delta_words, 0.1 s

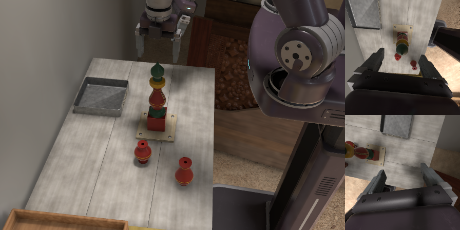R 20 623 1057, -33 94 -9, -28 0 96, 94. L -21 583 853, -1 100 0, 98 1 -21, 94. Base. Camera 889, 2 70 72, 100 -4 0

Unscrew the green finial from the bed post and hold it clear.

R right 0 L down 3 cw 10 close 3 B500500500
